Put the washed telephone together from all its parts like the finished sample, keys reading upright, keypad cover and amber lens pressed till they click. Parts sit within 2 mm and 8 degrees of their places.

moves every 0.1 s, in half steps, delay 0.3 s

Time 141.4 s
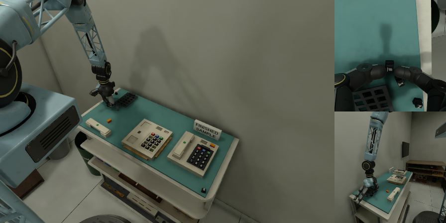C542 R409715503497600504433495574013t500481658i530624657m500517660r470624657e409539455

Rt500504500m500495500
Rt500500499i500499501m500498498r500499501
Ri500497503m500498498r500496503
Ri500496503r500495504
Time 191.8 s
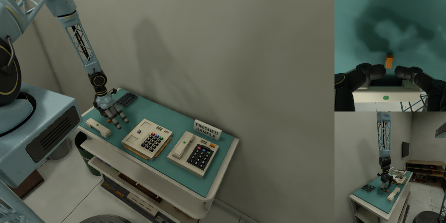C542 R419709465505600496582494442015t500480658i530623659m500518661r470625657e395526453

R502520501501522498500
R500526500501516498500
R501524498500506500500
R503516500
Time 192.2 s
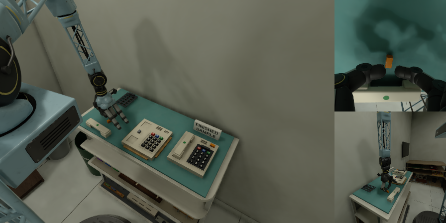C542 R419711465505600496578494438015t500480658i530623659m500518661r470625657e394529453

R502508501
R500504500
hold
hold
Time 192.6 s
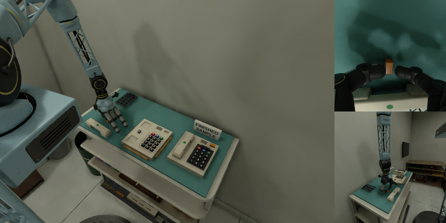C542 R419715466505600496575494434015t500480658i530623659m500518661r470625657e394532454

hold
Rt500504500i500502498m500496500
Rt500505500m500494500
Rt500505500
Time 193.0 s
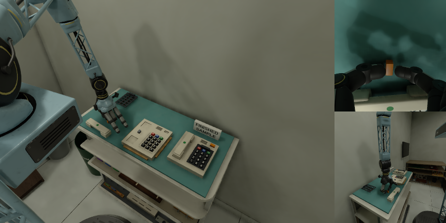C542 R419715466505600496575494434015t500480658i530623659m500518661r470625657e395532454

Rt500504500m500494500
Rt500500499m500497498
Ri500500499r500497502
Ri500499501r500496504
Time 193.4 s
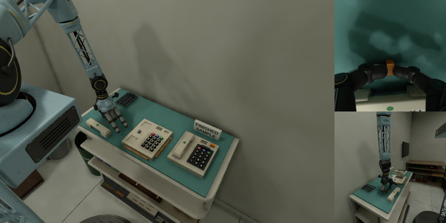C542 R419715466505600496575494434007t500483659i530622660m500514661r470625657e395532454

Rt500501499i500499501r500496504
Rr500494505
Ri500499500r500497502
hold
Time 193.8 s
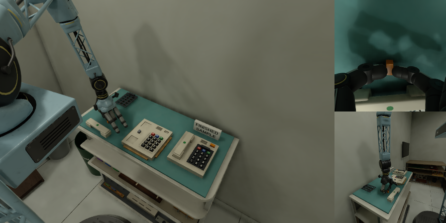C542 R419715465505600496575494434007t500483658i530619662m500513660r470621660e395532454

hold
R501498498i500496503
R510492498500496500500
R522484495500488500500
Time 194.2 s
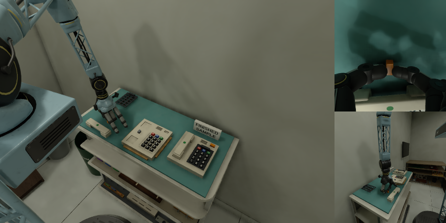C542 R419715465505600496575494434007t500483658i530617663m500513660r470613667e395532454

R542478488500476500500
R565472482500462500500
R585470475500452500500
R593472474500448503500
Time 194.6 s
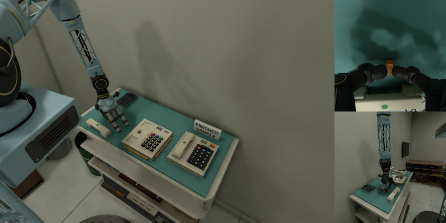C542 R423712464506600497581493441007t500483658i530614666m500513660r470613667e401529454

R597478472500446503500
R606484472500440503500
R615488467500436500500
R621492464500434500500
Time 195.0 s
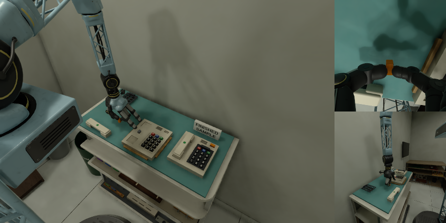C542 R442707459506600499597494475007t500483658i530613666m500513660r470613667e430522451

R619496465500434500500
R619498465500432500500
R618500467500432500500
R618502467500434500500
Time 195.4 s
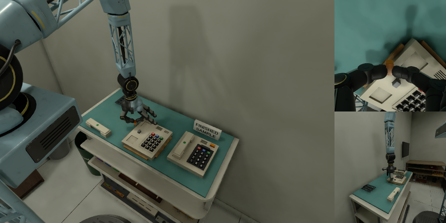C542 R466705452505600501597494523007t500483658i530613666m500513660r470613667e456520442

R615504467500436500500
R603506469500444500500
R585508475500454500500
R558508484501468498500
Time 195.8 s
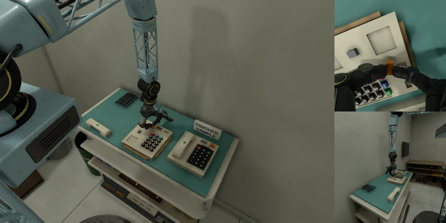C542 R491705445504600503575495566007t500483658i530613666m500513660r470613667e478521430

R535506490501480498500
R515504497500488500500
R504502498
hold
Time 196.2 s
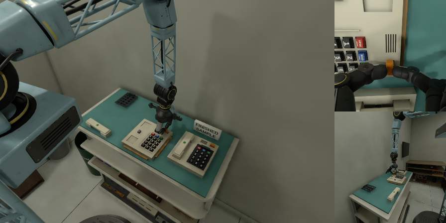C542 R504707441503600504555495583007t500483658i530613666m500513660r470613667e489523422

hold
hold
R499502502500502500500
R500504503499504502500
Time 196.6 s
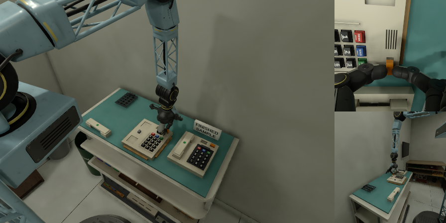C542 R505707441503600504553495585007t500483658i530613666m500513660r470613667e490524422

R500504503497506503500
R500504503
R499504502499502502500
R497506500
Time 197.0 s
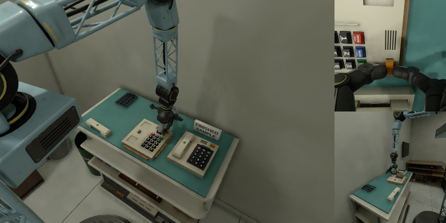C542 R505708441502600503555496583007t500483658i530613666m500513660r470613667e490525422

R500506500
R500506500
R500506500
R497506500
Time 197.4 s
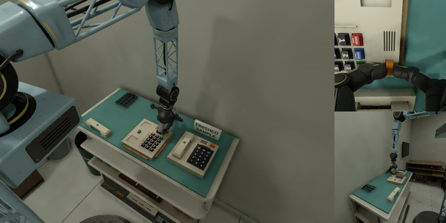C542 R505709442501600503556497583007t500483658i530613666m500513660r470613667e490526422

hold
hold
Rt500502499m500498500r500505496
hold
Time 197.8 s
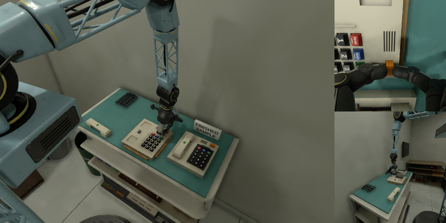C542 R504710442501600503556497583007t500483658i530613666m500513660r470613667e490527422

Rm500499500r500504497
Rt500501500r500501499
Rt500499500m500500499r500499500
Rm500501499
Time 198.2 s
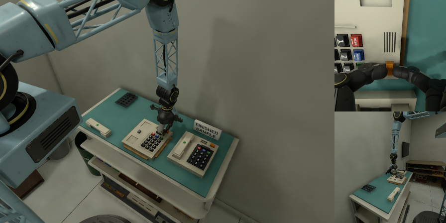C542 R504710442501600503556497583007t500483658i530613666m500513660r470614666e490527422

Rt500498500m500502500
Rt500497500i500503498m500504500r500508494
Rt500494500i500507495m500507500r500507496
Rt500494500i500508493m500507500r500512491
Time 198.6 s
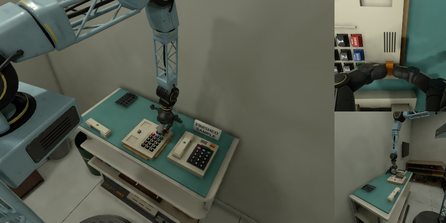C542 R504710442501600503556497583008t500482658i530613666m500514660r470607671e490527422

Rt500496500i500507494r500508494
Rr500508493
Rr500507494
hold
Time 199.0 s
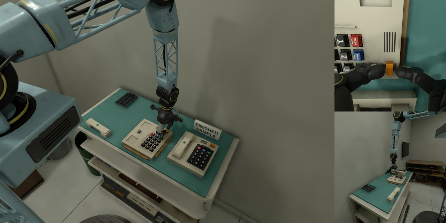C542 R504710442501600503556497583021t500477658i530621660m500521660r470617663e490527422

Ri500501499
Rr500503497
R501496498500496500500
R501492498500484500500
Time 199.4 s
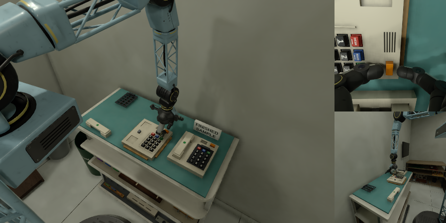C542 R504710442501600503556497583022t500476658i530624658m500522660r470623658e490527422

R500490500500470500500r500503497
R498490499500450500500
R498490499501430498500
R501490498501410498500
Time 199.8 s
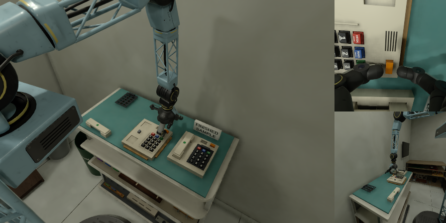C542 R505709442501600503546497589023t500476658i530624657m500522660r470622660e490525421

R501490498502400501500
R501492498502396501500
R501496498503398500500
R500498500503406500500
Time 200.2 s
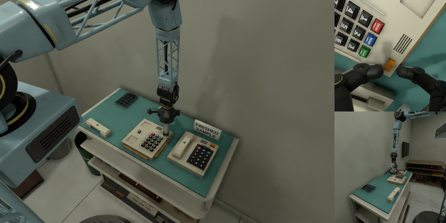C542 R504707442499600503486496599023t500476658i530624657m500522660r470622660e494524417

R500500500502420501500
R501500498502444501500
R500502497500464503500
R497502500502482501500
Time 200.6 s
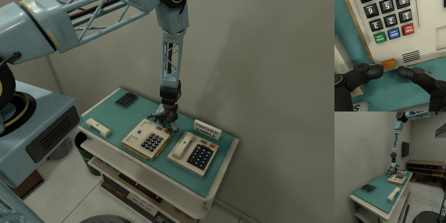C542 R504706442496600503427495568023t500476658i530624657m500522660r470622660e501524411

R500502500500494500500
hold
hold
R500504500t500502500m500498500r500503497
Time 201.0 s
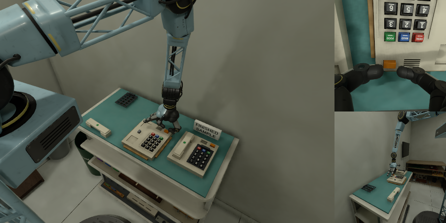C542 R504707441495600503416494554023t500476658i530624657m500522660r470622660e503525408

R500506500t500505500m500495500
R499506502
R500504503t500504500m500495500
R502504501t500503500m500495500
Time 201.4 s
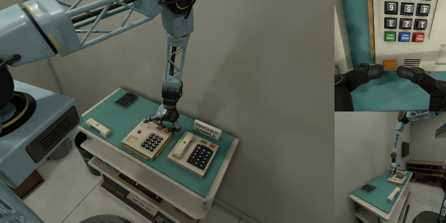C542 R504707441495600503416494554019t500477658i530624657m500520660r470622660e504526408

R500506500t500503500m500495500
R500508500t500504500m500495500
R500512500t500504500m500495500
R500514500t500504500m500495500
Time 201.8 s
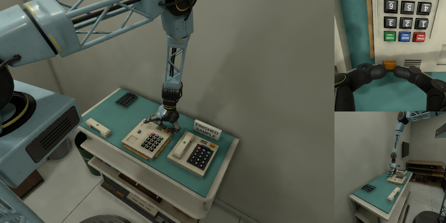C542 R504709442495600503416494554009t500482658i530624657m500514660r470621660e504527408

R498518499t500503500m500496500
R496524499
R496528499t500502502
R494530500
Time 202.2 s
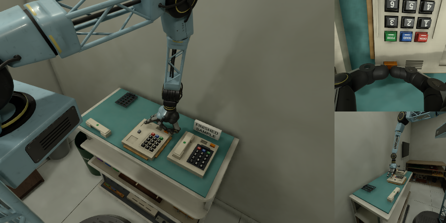C542 R505710442495600503416494554000t500486656i530624657m500507658r470621660e504529408

R494532500
hold
hold
R493522502t500495503m500507503r500505496
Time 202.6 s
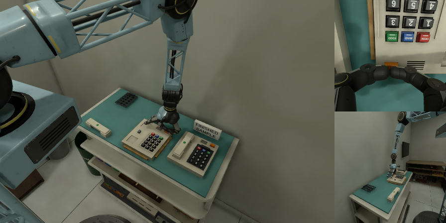C542 R505710441496600503416495554000t500487655i530624657m500508657r470621660e504530408

R493510502t500491504m500513504
R494498500t500485505m500519504r500503497
R496484499t500480506m500523504
R497476497t500477504m500523502
R498472499t500483501m500511500
R500480503t500492500
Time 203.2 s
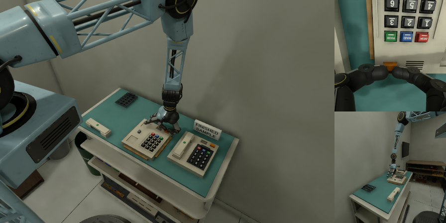C542 R504710442495600503416494554018t500479657i530624657m500521660r470625657e503528408

R499492504t500499500m500499499
R491496513t500502499
R481494528
R466494550503498500500m500499500
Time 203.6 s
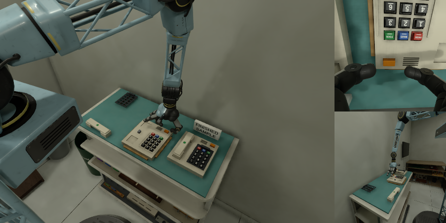C542 R504705442495600503416494554051t500461659i530624657m500536661r470625657e503524408

R452496569504498498500
R442498587505500497500
R434500599505500497500
R430504603505500497500
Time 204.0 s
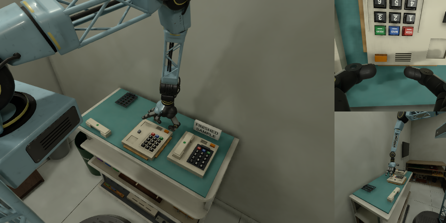C542 R499704449495600504416493553048t500463658i530624657m500535660r470625657e498524414

R430504603505500497500
R429504602505500497500
R429502605505500497500
R429502605507500498500
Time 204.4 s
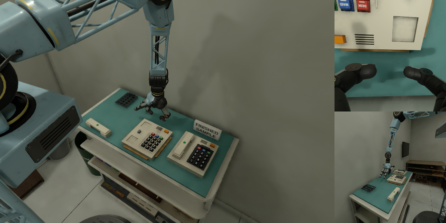C542 R486704470497600507416494553047t500463658i530624657m500534660r470625657e483526427

R430502603507500498500
R431504602507500495500
R430502603507500495500
R430502603507498498500
